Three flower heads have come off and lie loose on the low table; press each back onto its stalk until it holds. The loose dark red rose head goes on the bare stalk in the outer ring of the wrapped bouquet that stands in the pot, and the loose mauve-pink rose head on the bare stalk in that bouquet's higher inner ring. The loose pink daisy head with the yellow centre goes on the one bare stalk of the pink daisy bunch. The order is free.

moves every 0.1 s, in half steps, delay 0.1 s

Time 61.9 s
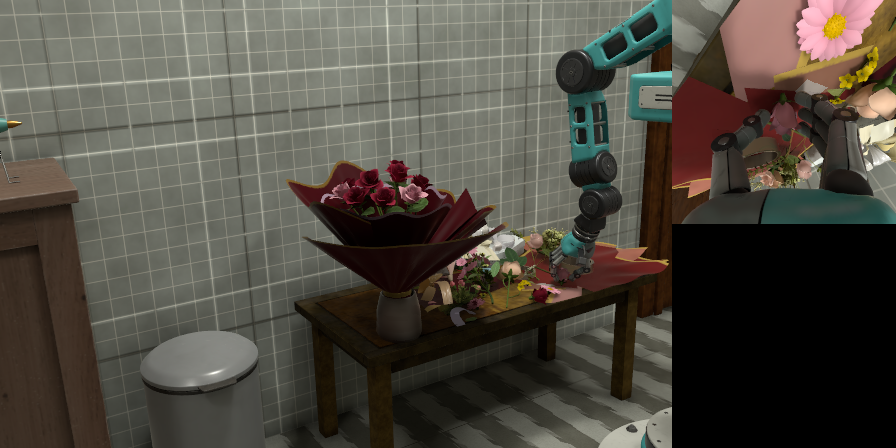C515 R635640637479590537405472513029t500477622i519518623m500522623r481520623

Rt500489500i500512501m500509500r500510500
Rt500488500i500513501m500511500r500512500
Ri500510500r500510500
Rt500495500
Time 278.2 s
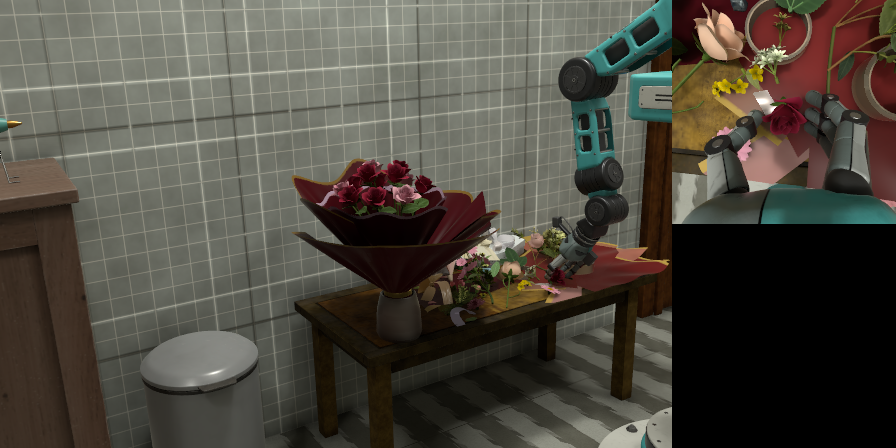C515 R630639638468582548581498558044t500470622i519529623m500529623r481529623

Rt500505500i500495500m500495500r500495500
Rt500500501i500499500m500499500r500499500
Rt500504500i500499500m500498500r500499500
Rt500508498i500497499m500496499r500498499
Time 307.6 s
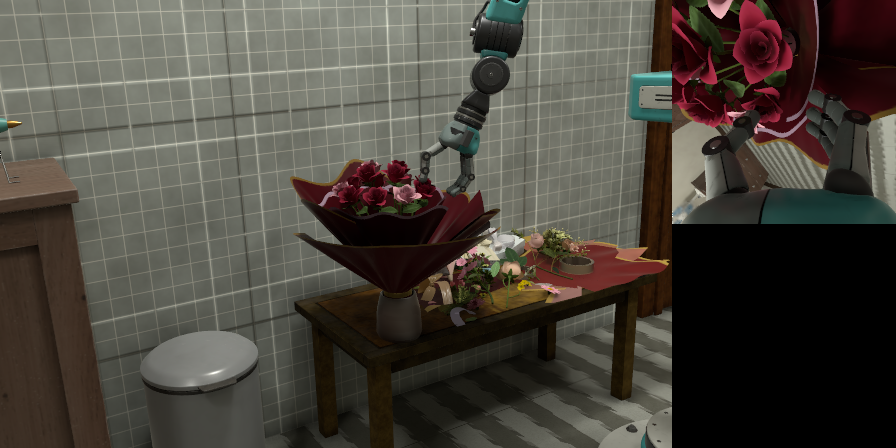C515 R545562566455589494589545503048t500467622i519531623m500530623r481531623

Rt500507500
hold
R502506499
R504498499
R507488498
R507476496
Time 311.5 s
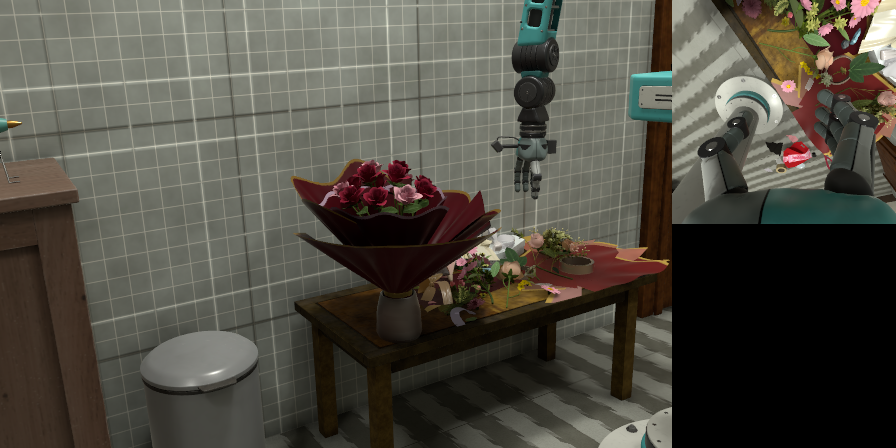C515 R607583621498600499499501600065t500459622i519540623m500540623r481540623

R494596498501460498500
R491592495500464500500
R487584494502468501500
R486578492502472501500
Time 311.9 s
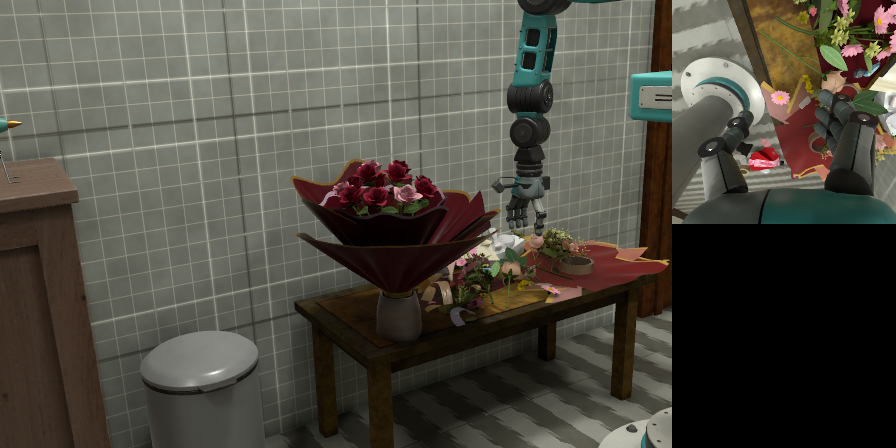C515 R606605621500600499467501594065t500459622i519540623m500540623r481540623

R486572490500478500500
R486562490500480500500
R488554490500484500500
R490542491499488502500
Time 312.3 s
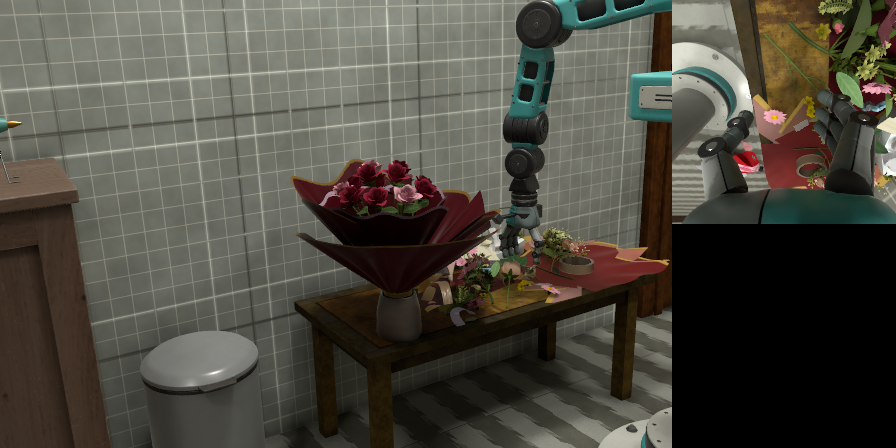C515 R603621619501600500450501587065t500459622i519540623m500540623r481540623

R493524494501492502500
hold
R500500500500500500500
hold
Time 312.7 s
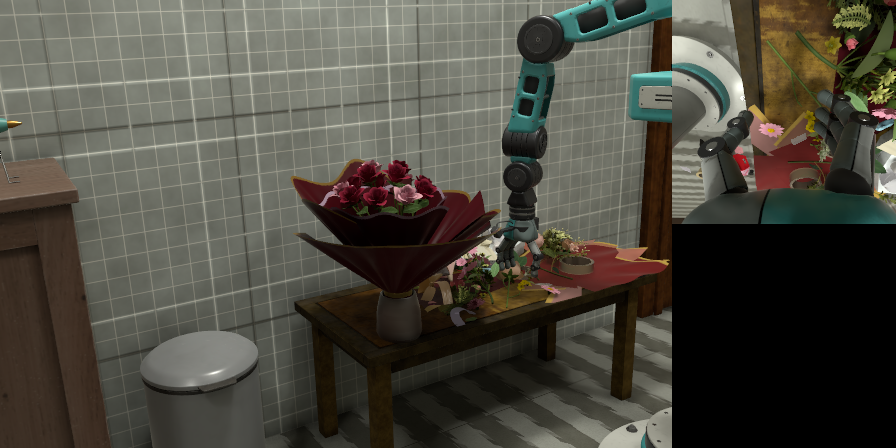C515 R601627617500600500445500583065t500459622i519540623m500540623r481540623

hold
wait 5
R519502506500508500500t500502500i500499500m500498500r500498500
R539504509500516500500t500501500i500500499m500499500r500499500
R545506509500522500500t500506500i500497500m500497500r500496500
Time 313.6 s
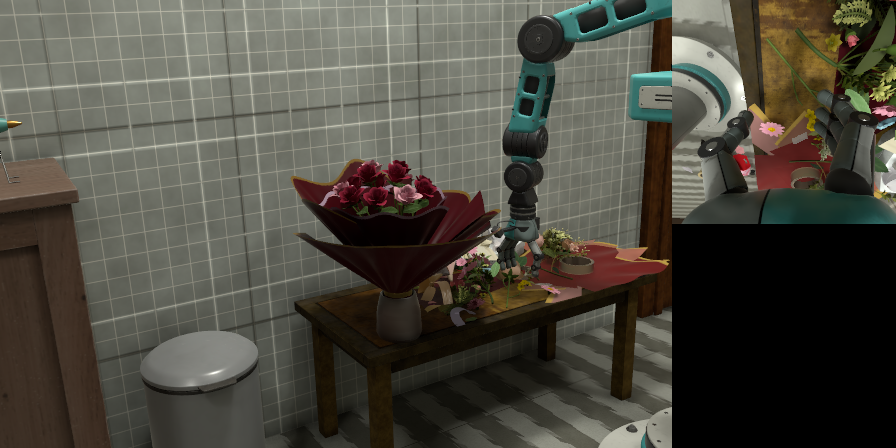C515 R603627618500600500447500585065t500459622i519540623m500540623r481540623

R547508510500526500500t500501500i500499500m500498500r500498500
R543512510500528500500i500499500m500499500
R539516509500530500500t500507499i500495500m500495500r500495500
R533520508500528500500t500501500i500499500m500499500r500499500
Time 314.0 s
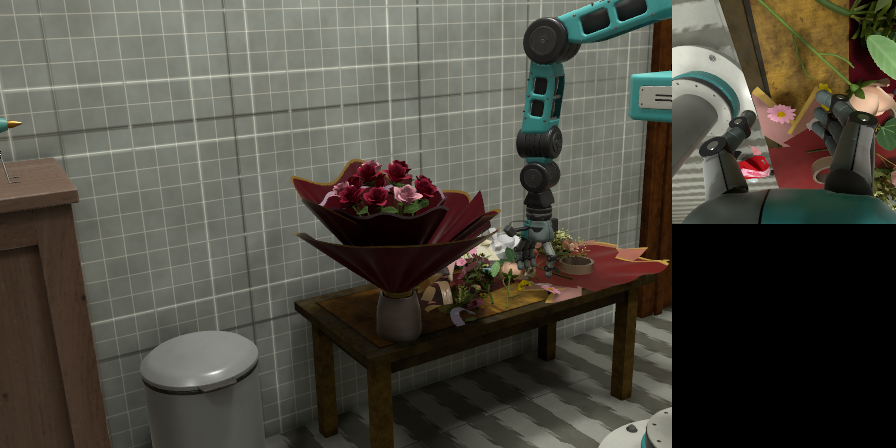C515 R613629620500600500464500593060t500462622i519539623m500537623r481537623

R527524506500526500500t500504500i500498500m500497500r500497500
R519524506500522500500t500498500m500501500r500501500
R513526504501516498500t500498500
R510528503501510498500
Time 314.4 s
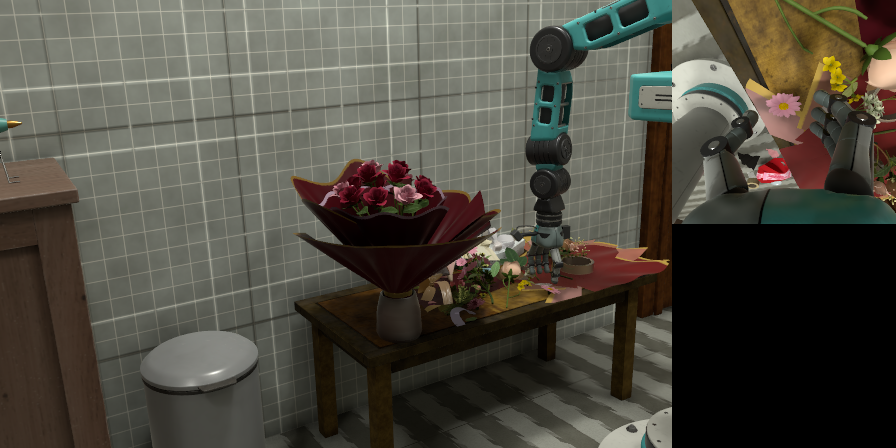C515 R619634622500600500483500599055t500465622i519536623m500535623r481535623

R506528500
R502524501
R502522501
hold
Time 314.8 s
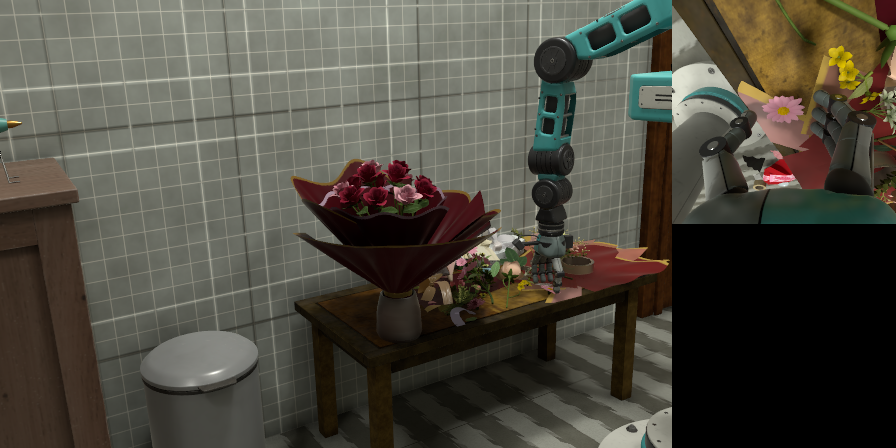C515 R621640622501600500488500599058t500463622i519536623m500536623r481536623

R500504500
hold
hold
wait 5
R502504499
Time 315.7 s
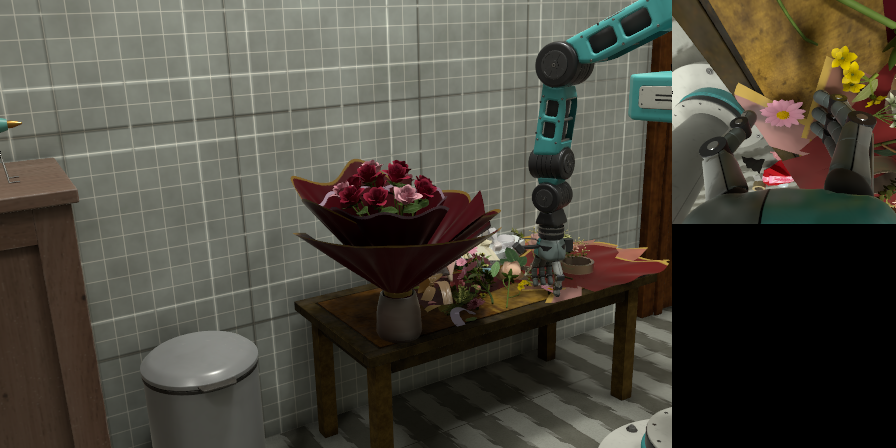C515 R621642622501600500487500599058t500463622i519536623m500536623r481536623

R504506499
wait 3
Rt500504500i500496500m500496500r500496500
Rt500505500i500495500m500495500r500495500
Rt500505500i500495500m500495500
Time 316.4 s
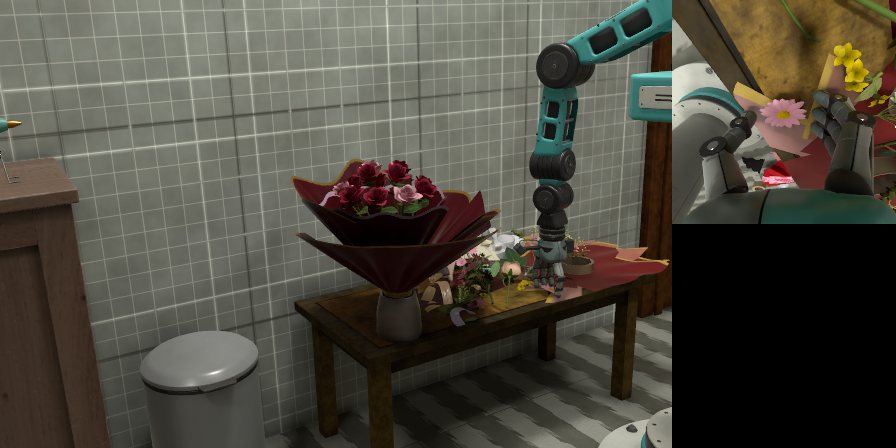C515 R621643622501600500488500599058t500463622i519536623m500536623r481536623

Rt500505500i500495500m500495500r500495500
Rt500505500i500495500m500495500r500495500
Rt500501500i500499500m500499500r500500501
Rt500505500i500498500m500498500r500498500
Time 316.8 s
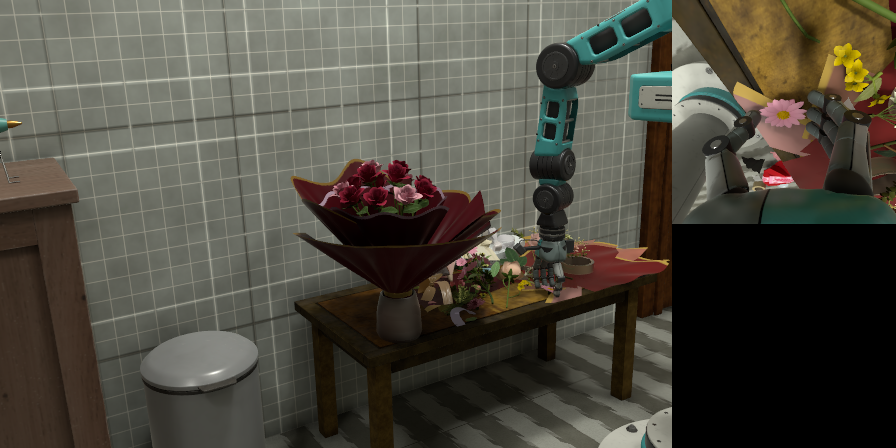C515 R621643622501600500487500599047t500468622i519530623m500530623r481530623

Rt500508499i500497500m500496500r500497500
hold
Rt500508498i500496499m500493499r500495499
Rt500507499i500496500m500491499
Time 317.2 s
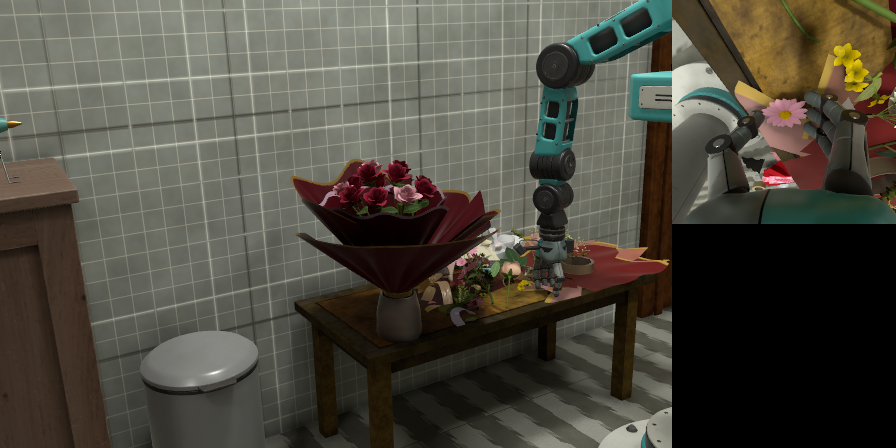C515 R621643622501600500487500599044t500472622i519527623m500531623r481527623

Ri500496499m500490499
Rt500505499m500493499r500499500
Rt500504500i500498500m500495500
Rt500502500i500500501r500501501
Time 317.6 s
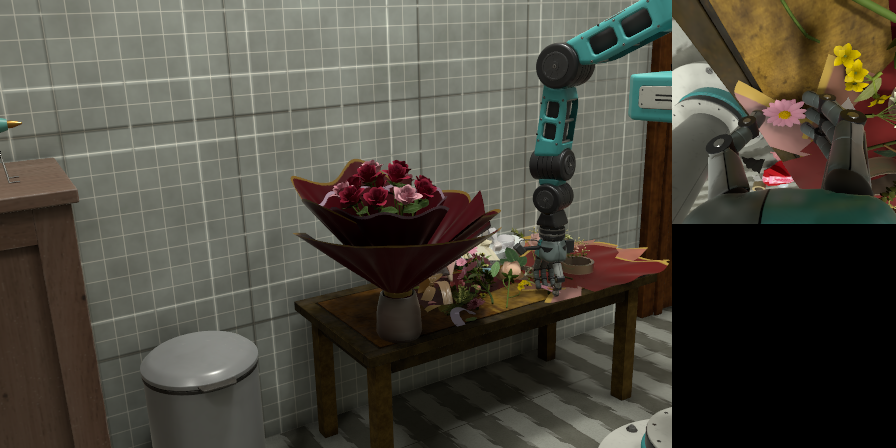C515 R621643622501600500488500599042t500473621i519525623m500529623r481524622

Rm500496500
Rt500501500i500501500r500502500
Rm500497499r500501500
Rt500501500r500501500
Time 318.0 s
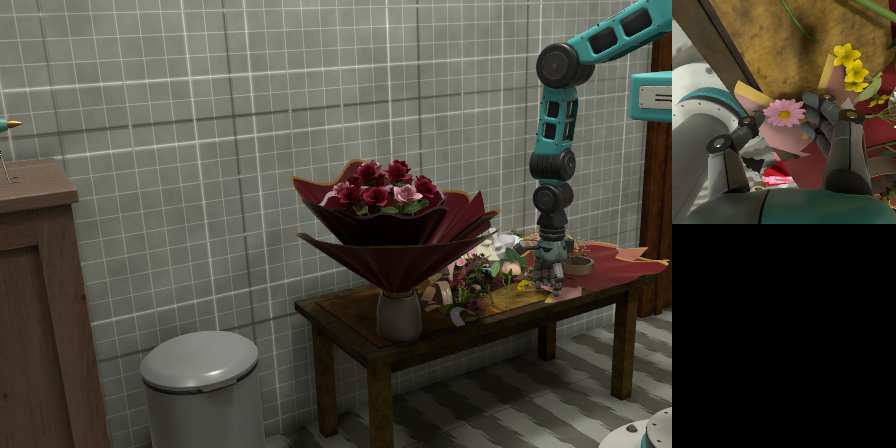C515 R621643622501600500487500599042t500472622i519526623m500529624r481525623

Rt500500499
hold
Rm500498500r500501500
Rt500502500m500497500
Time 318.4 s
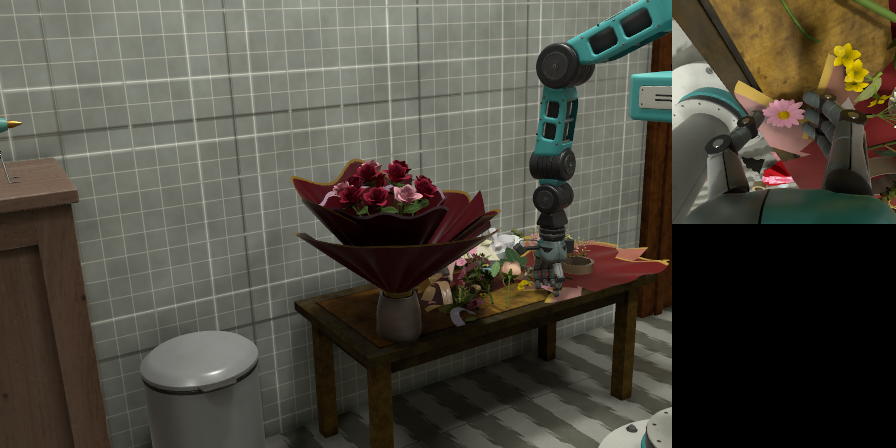C515 R621643622501600500487500599042t500471621i519526623m500528623r481526623

R500494500t500504500i500499500m500496500r500499500
R500486500t500506500i500498500r500498500
R498476501m500495499
R496468501t500504500m500496499
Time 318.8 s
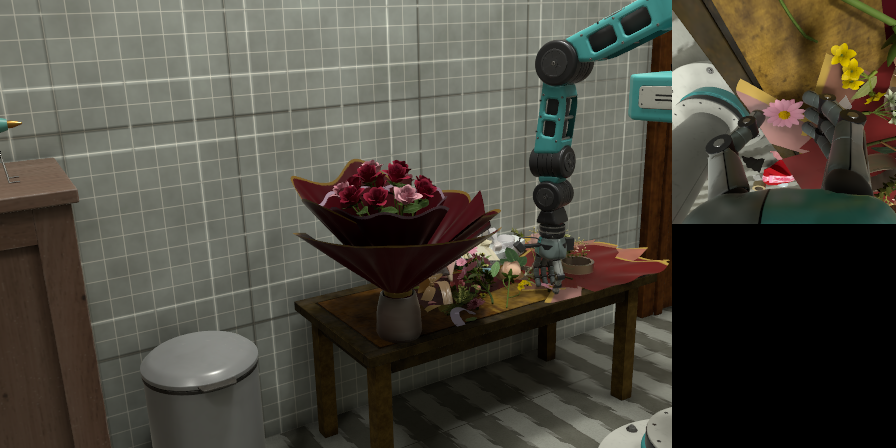C515 R621640622500600500488500599041t500473621i519525623m500528623r481525623

R493462504t500502500
R493468504t500501500
R496484501i500501500m500497500r500501500
Rt500501500
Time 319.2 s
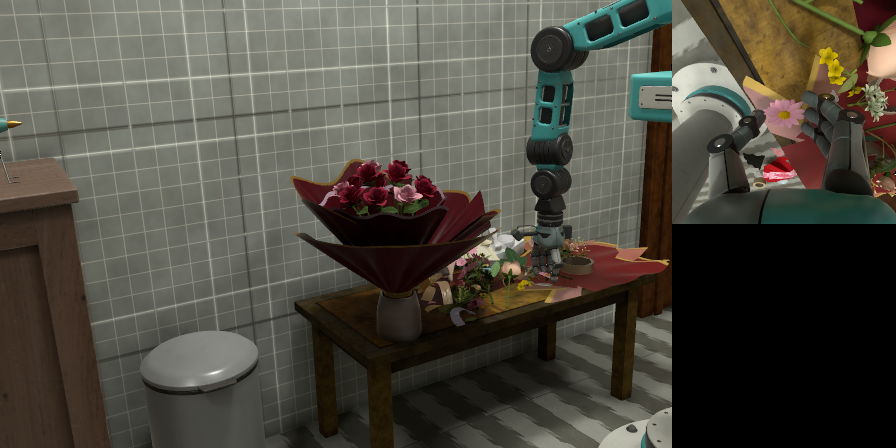C515 R620633623500600500487500599040t500473622i519525623m500528623r481525623

R500500500
hold
Rt500501500
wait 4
R488474507
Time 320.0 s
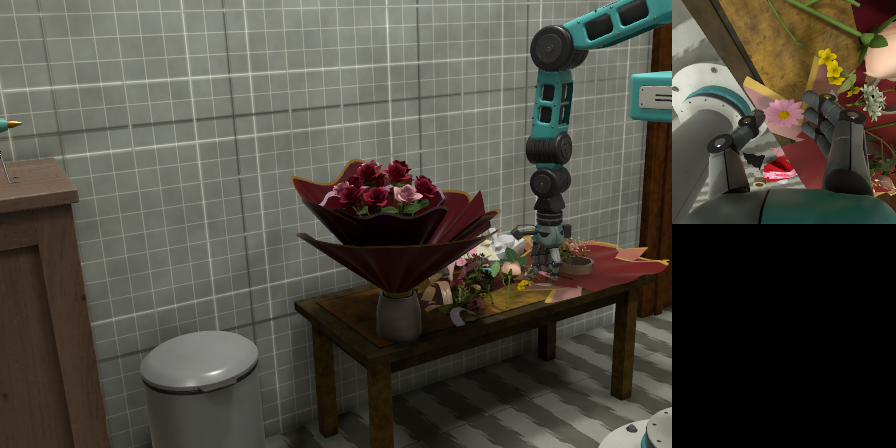C515 R620633623501600500487500599040t500472622i519526623m500528623r481525623

R472448517m500498500
R462440522
R455442524
R447448531t500500499
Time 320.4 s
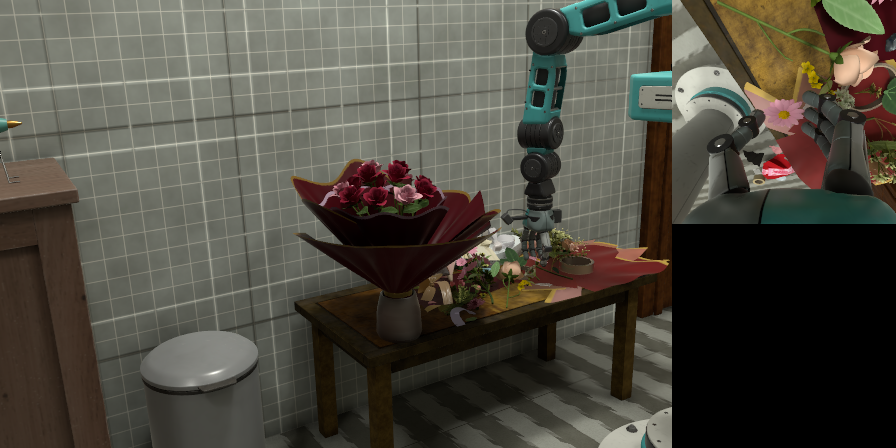C515 R613623626500600500488500599041t500472622i519526623m500528624r481525623

R442456533
R438466534
R436474535t500501500
R437480536
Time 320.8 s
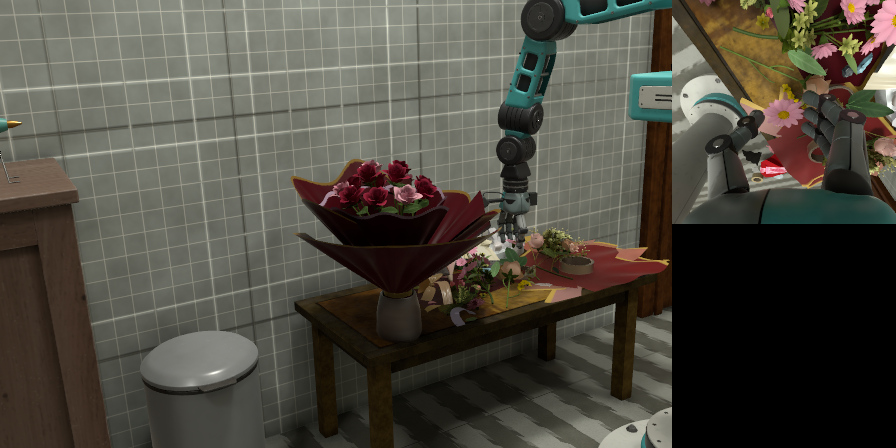C515 R600614633501600500488500599041t500472621i519526623m500527624r481525623

R442488535
R447494532
R455500526
R463506520
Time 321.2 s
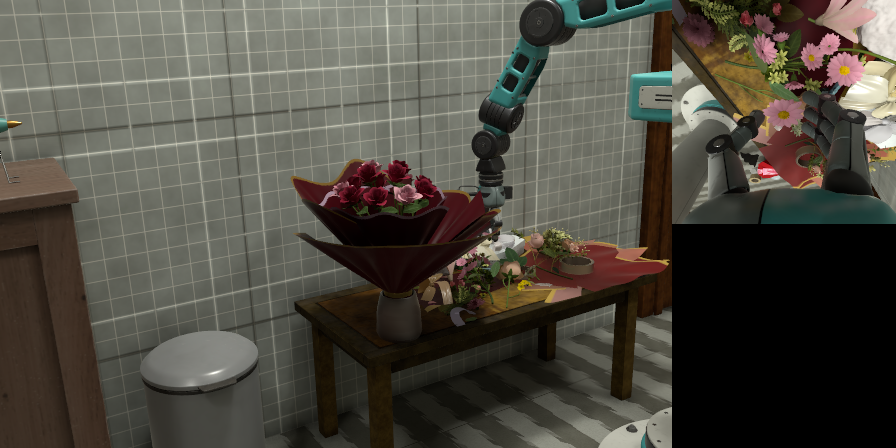C515 R587611641501600500488500599041t500472622i519526623m500527624r481525623

R473510515
R485512510
R493514504
R495510503501500502500
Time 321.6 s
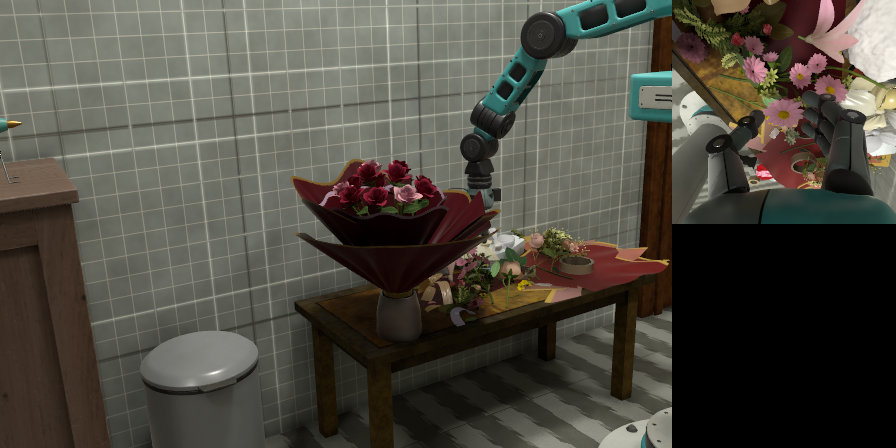C515 R582613644501600500488500599041t500472622i519526623m500527624r481525623

R500504500
hold
hold
R500500500
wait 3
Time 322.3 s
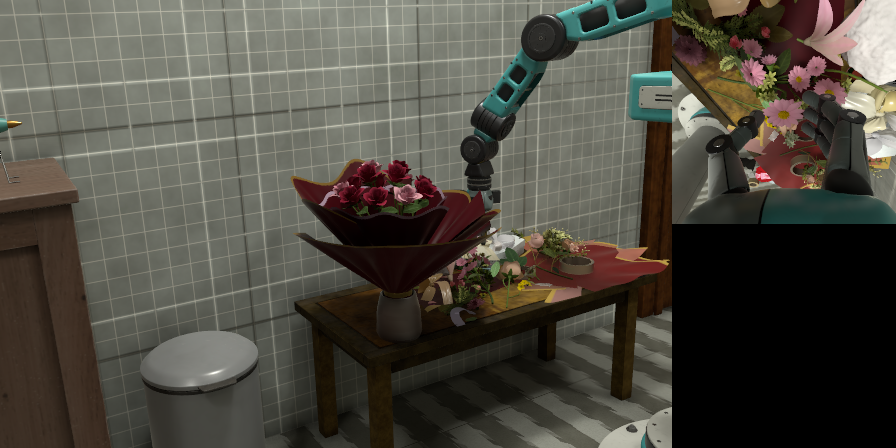C515 R582614644500600500488500599041t500472622i519526623m500527624r481525623

hold
R499506502
R499512504
R499514504
R499510504
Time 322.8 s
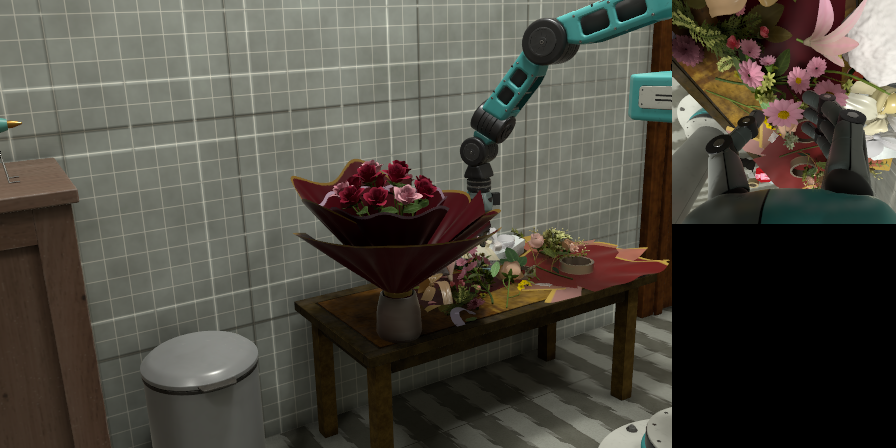C515 R582616644500600500488500599041t500472622i519526623m500527624r481525623

R499506502
R500502500
hold
hold
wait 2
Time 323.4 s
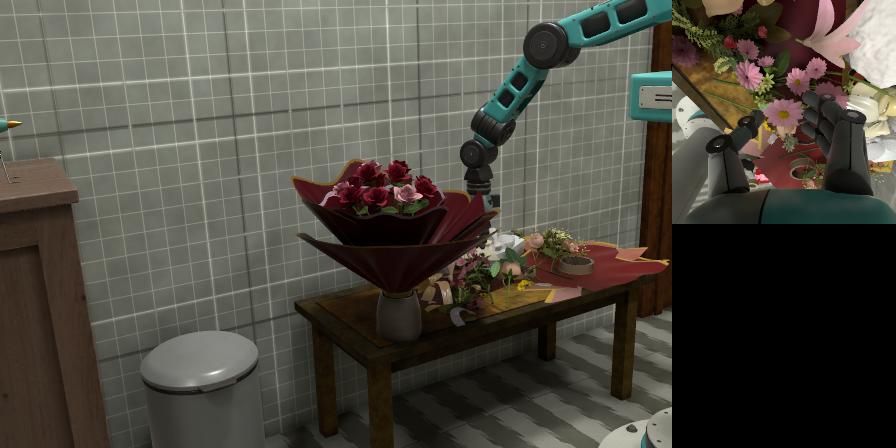C515 R582617645500600500488500599041t500472622i519526623m500527624r481525623

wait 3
R500506500
R502512501
R502512501
R500512500
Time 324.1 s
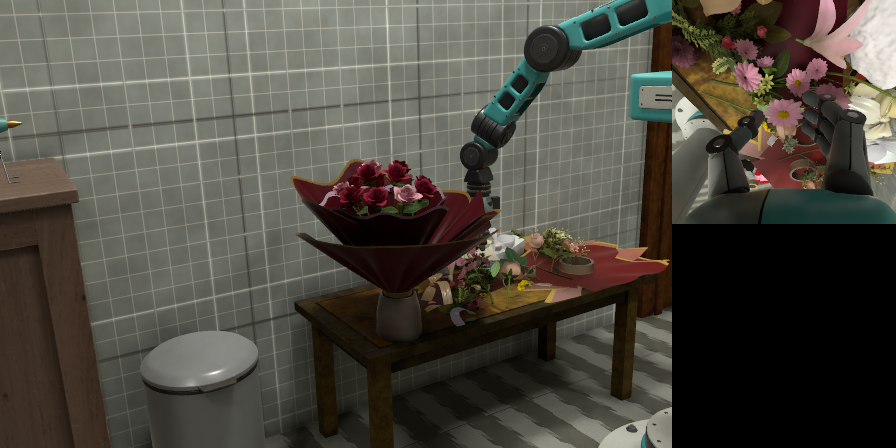C515 R582619645500600500488500599041t500472622i519526623m500527624r481525623

R498510499
R500508500
R500508500
R500506500
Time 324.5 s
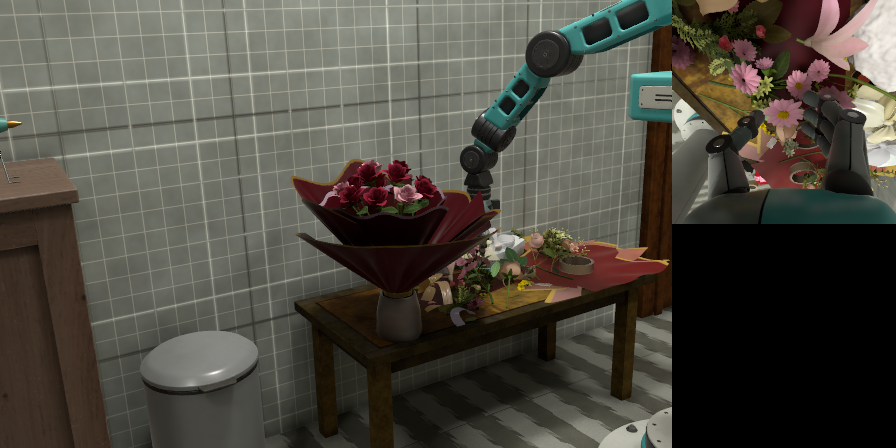C515 R582621645500600500488500599041t500472622i519526623m500527624r481525623

R500504500
hold
hold
hold
hold
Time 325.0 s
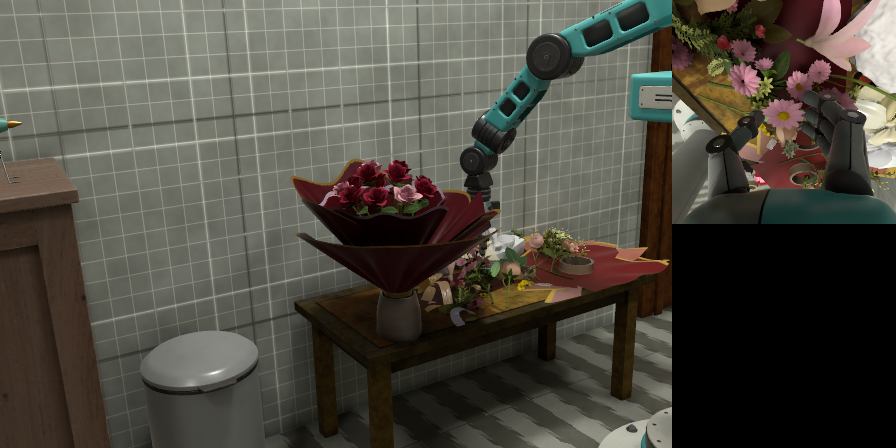C515 R582621645500600500488500599041t500472622i519526623m500527624r481525623

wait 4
Rt500501500m500499500
Rt500501500m500499500
Rt500499500m500501500
Ri500501500r500501500
Rt500498500i500502500m500502500r500502500
Rt500498500i500503500m500502500r500503500
Rt500494500i500505500m500505500r500505500
Rt500493500i500507500r500507500
hold
Rt500498500
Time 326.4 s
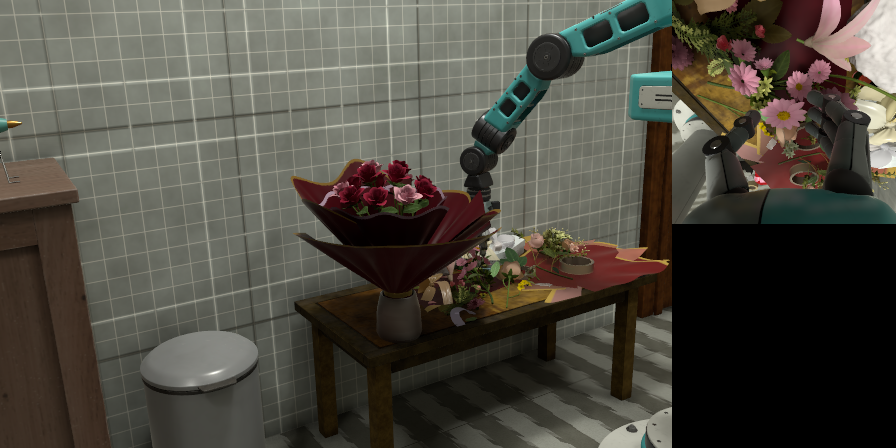C515 R582621645500600500488500599051t500466622i519531623m500532624r481531623

hold
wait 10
R500492500
R500486500
R500480500504500499500
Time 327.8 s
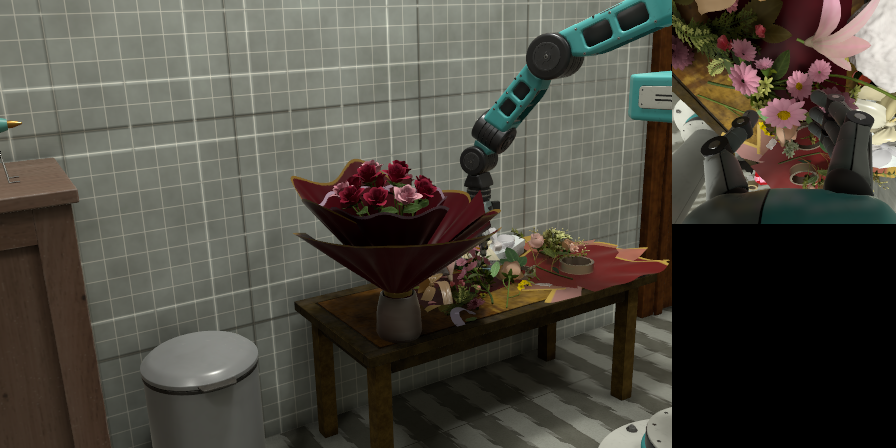C515 R582621645500600500488500599054t500465622i519534623m500533624r481533623

R499478502510500501500
R497478510518500501500
R497480518525500501500
R496486522529500502500
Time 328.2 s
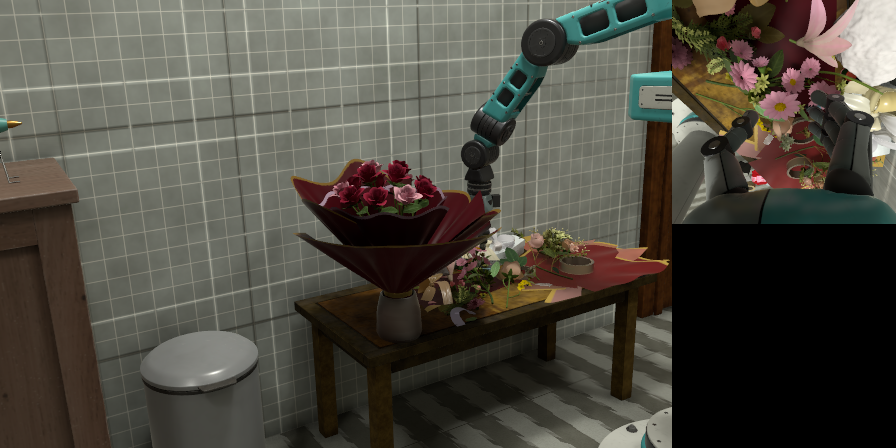C515 R581616646499600508488491599054t500465622i519534623m500533624r481533623

R495492526528500504500
R496500522522498502500
R497506516514500502500
hold
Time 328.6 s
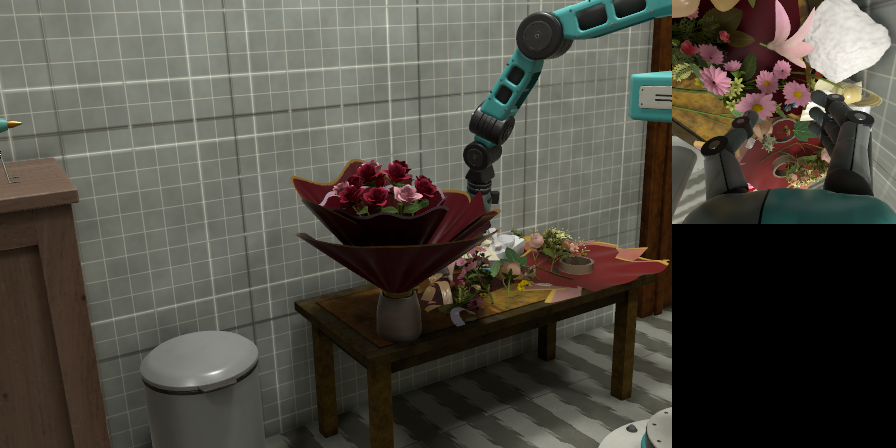C515 R580614651497596528487472595054t500465622i519534623m500533624r481533623

R499502502502500501500
hold
hold
hold
hold
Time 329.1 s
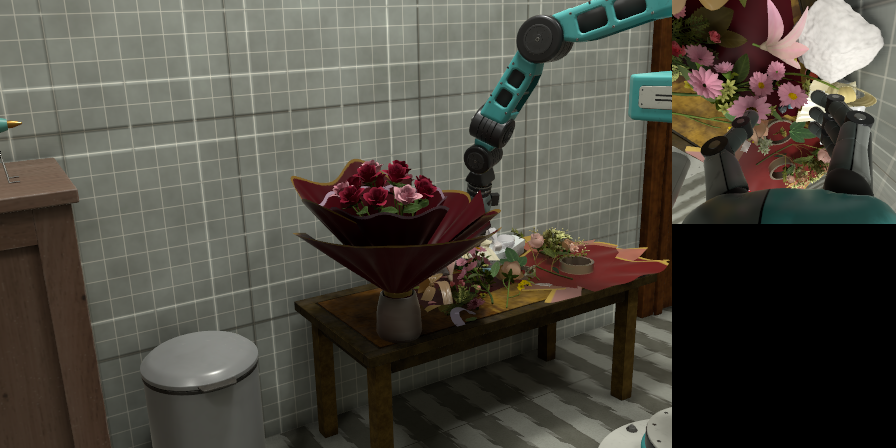C515 R580615652496595530488469594054t500465622i519534623m500533624r481533623

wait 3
R500504500
R500506500
R500508500
R500508500
R500510500
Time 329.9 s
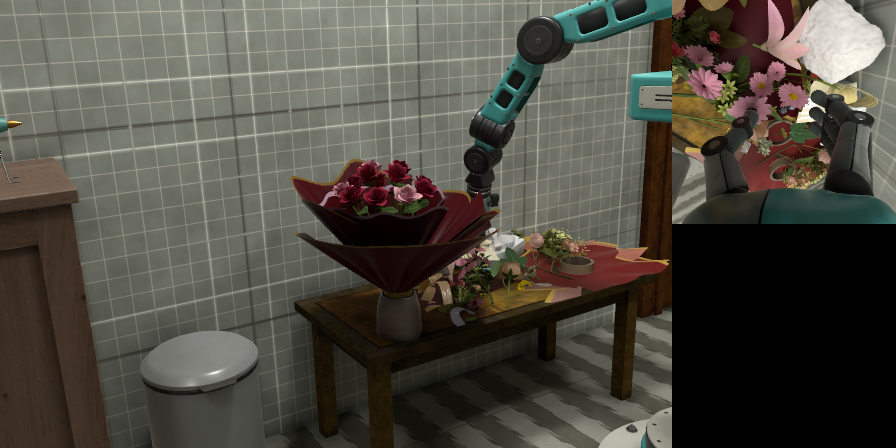C515 R580616652496595530488470595053t500465622i519534623m500533624r481533623

hold
R502510501502500499500
hold
Rt500499501
